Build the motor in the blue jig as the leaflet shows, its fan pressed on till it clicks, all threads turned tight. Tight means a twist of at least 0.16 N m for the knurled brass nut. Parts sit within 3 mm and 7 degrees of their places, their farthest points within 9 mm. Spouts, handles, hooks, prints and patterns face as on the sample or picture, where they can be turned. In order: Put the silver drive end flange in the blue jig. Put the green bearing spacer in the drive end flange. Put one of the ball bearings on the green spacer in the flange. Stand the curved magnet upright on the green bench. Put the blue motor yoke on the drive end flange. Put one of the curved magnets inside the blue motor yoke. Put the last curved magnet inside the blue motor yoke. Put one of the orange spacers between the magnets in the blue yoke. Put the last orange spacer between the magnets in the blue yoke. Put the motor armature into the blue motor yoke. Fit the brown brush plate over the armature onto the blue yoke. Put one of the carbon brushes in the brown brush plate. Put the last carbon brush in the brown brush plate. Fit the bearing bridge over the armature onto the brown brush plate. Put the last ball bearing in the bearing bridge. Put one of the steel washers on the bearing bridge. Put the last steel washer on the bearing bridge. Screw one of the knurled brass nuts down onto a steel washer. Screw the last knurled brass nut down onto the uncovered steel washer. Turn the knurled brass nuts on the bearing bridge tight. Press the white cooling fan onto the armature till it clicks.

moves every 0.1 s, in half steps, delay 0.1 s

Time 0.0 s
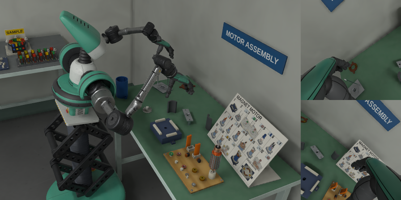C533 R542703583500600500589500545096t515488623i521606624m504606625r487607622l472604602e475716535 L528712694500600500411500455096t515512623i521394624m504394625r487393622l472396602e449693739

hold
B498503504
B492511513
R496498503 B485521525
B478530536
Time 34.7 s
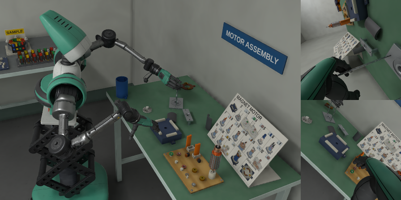C533 R501749556500600500582500557096t516477618i521616618m504617619r488617616l472613596e412743521 L552754687590542513486500599049t516480625i520413626m504419625r488399622l473412610e439704747

Lt498538491i501473490m500471494l499476486
Lt498524491i500482492m500481494r500490495
Lt499511494m500489495
Lt501504497l500496496
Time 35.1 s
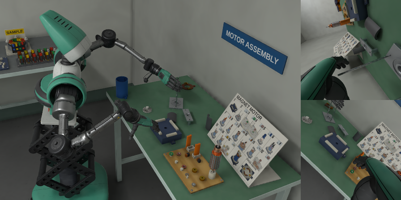C533 R501749556500600500582500557096t516477618i521616618m504617619r488617616l472613596e412743521 L552753687590542513486500599096t513522618i521384617m504386620r488383615l472387596e439704747

Lt502502499
hold
hold
L500490500
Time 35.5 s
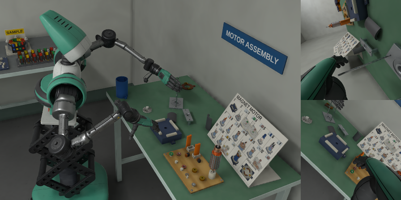C533 R501749556500600500582500557096t516477618i521616618m504617619r488617616l472613596e412743521 L552753687590542513486500599096t515526615i521381616m504381617r487380613l473386595e439704747

L498478500
L498468498
L500464498
L500464500
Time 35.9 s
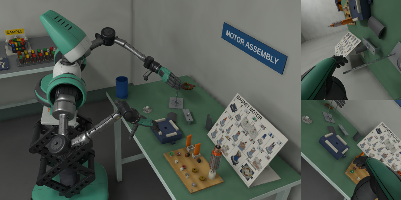C533 R501749556500600500582500557096t516477618i521616618m504617619r488617616l472613596e412743521 L551749687590542513486500599096t515526615i521381616m504381617r488380613l473386595e438700747

L500464500
L500466500
L500474500
L500486500
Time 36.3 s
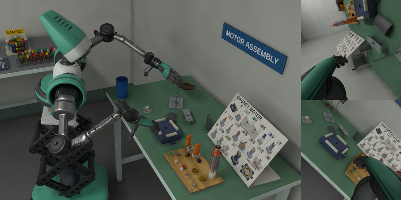C533 R501749556500600500582500557096t516477618i521616618m504617619r488617616l472613596e412742521 L552741687590542513486500599096t515526615i521381616m504381617r488380613l473386595e437693745

hold
hold
hold
L501496506500508502500
L507492513498516502500
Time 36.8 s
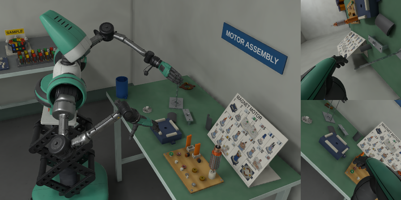C533 R501749556500600500582500557096t516477618i521616618m504617619r488617616l472613596e412743521 L552740687590542513486500599096t515526615i521381616m504381617r488380613l473386595e437691744

L512488522499526504500
L513490526499530506500
L510500520501524506500
L504512511501514504500
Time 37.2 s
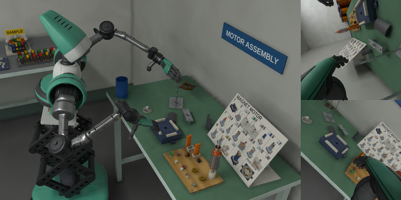C533 R501749556500600500582500557096t516477618i521616618m504617619r488617616l472613596e412742521 L554739690589545497503500600096t515526615i521381616m504381617r488380613l473386595e438687741

L501512504
hold
hold
L500508500
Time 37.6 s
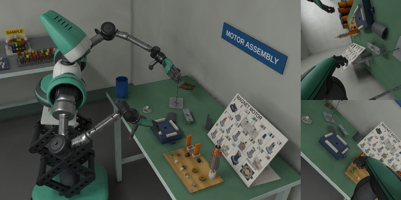C533 R501749556500600500582500557096t516477618i521616618m504617619r488617616l472613596e412743521 L554741691588547492509500600096t515526615i521381616m504381617r488380613l473386595e440688739

L500520500
L500534500
L500542500
L498544500
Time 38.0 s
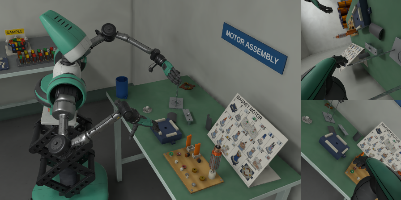C533 R501749556500600500582500557096t516477618i521616618m504617619r488617616l472613596e412743521 L554746691588547492509500600096t515526615i521381616m504381617r488380613l473386595e440691740

L498538500
L500524498
L500514500
hold
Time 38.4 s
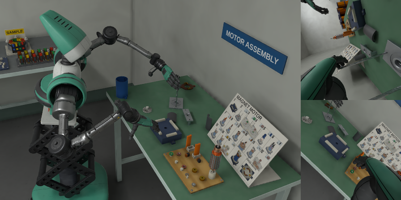C533 R501749556500600500582500557096t516477618i521616618m504617619r488617616l472613596e412743521 L554753691588547492509500600096t515526615i521381616m504381617r488380613l473386595e442696741

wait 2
L500500500
Lt500498501i500504502m500502502r500502502l499503502
Lt500495503i500506504m500505503r500505503l499505504
Lm500505504r500505503l499506504
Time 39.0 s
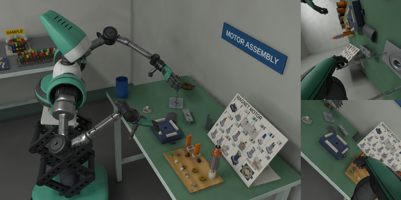C533 R501749556500600500582500557096t516477618i521616618m504617619r488617616l472613596e412743521 L554754691588547492509500600096t515525616i521382616m504381618r488380614l473387596e442697742

Lt501496502i500505503m500505503r500505503l500507505
Lt501497501i500506503m500505503r500504503l500506504
Lt500498501i500505503m500505503r500504503l500504502
Lt500498502i500504503m500505503r500505503l500503502
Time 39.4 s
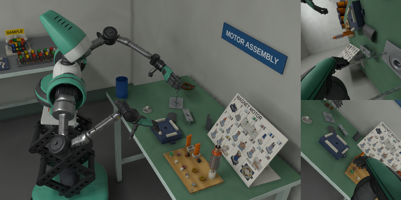C533 R501749556500600500582500557096t516477618i521616618m504617619r488617616l472613596e412743521 L554754691588547492509500600096t515520619i521389621m504388622r488387618l472397603e442697741

Lt500497502i500502501m500505502r500506503l500504502
Lt500494503i500500499m500505501r500506502l500505502
Lm500505500r500505501l500503501
Lt500498500m500505500r500505500l500502501
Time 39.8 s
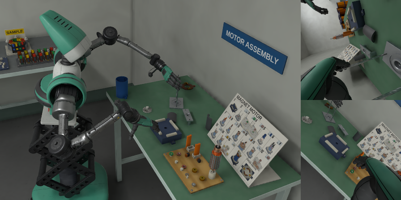C533 R501749556500600500582500557096t516477618i521616618m504617619r488617616l472613596e412742521 L554753691588547492509500600096t515518621i521392623m504394625r488394622l472404606e442697741

Lm500506500r500499500l500504502
Lm500506500l500509502
Lt500499500m500506500l500503501
Lt499500500m500506501l500504500
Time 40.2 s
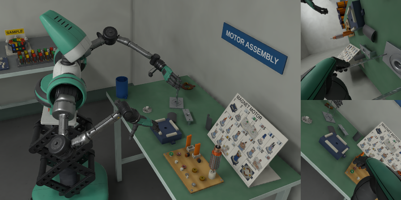C533 R501749556500600500582500557096t516477618i521616618m504617619r488617616l472613596e412743521 L554754691588547492509500600096t515517620i521392623m504401625r488395622l473410609e442697741

Lt500495502i500505502m500501501l500491497
Lt500487504i500508503m500502501r500501500
Lt500479505i500511503m500504500r500502501
Lt500480504i500511503m500506500
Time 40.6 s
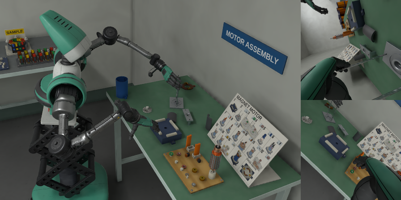C533 R501749556500600500582500557096t516477618i521616618m504617619r488617616l472613596e412743521 L554754691588547492509500600096t515515621i521393624m504403626r488395622l472404606e442697742

Li500513504m500507500r500503501
Lt500484503m500508500
Li499514504
hold
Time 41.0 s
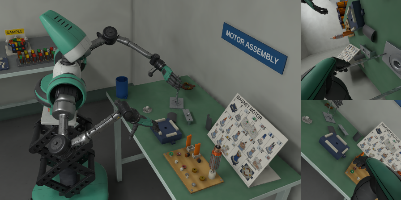C533 R501749556500600500582500557096t516477618i521616618m504617619r488617616l472613596e412743521 L554753691588547492509500600096t516514622i521392624m504402625r487394622l472403606e442697741

L500498500
L500494500
L500488500
L498480500
L498474500t496484502
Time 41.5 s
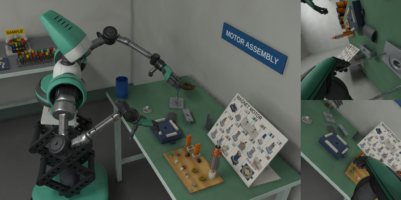C533 R501749556500600500582500557096t516477618i521616618m504617619r488617616l472613596e412743521 L554753691588547492509500600096t517514622i521392623m504402625r488394622l472403606e442696741

L498474500
L498478500t492485502i499516504m501508500
L498486498
Lt491487502i499517505m501510501r501504501
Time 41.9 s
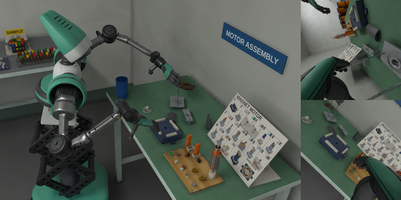C533 R501749556500600500582500557096t516477618i521616618m504617619r488617616l472613596e412742521 L554749691588547492509500600096t519512623i521391623m504401625r487394622l472403606e441694741

Lt500484503i500514502m500512500r500501500l500502501
L500504502t503484503i500512500m500510499l500507503
Ll500509503
Lt502491501i500505499m500504500l500508502
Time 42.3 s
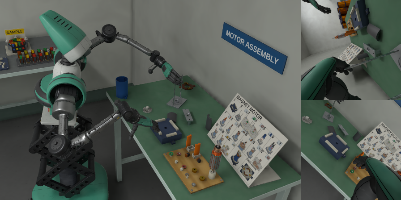C533 R501749556500600500582500557096t516477618i521616618m504617619r488617616l472613596e412742521 L554748691588547492509500600063t514492626i521413627m505416625r488397622l472405607e441693741

Lt501495499i500503499m500503500r500501500l500505500
Lt501496499i500503499m500503500l500503500
Lt500496498i500503499m500504499l500503500
Lt500495497i500505499m500506499l500505500
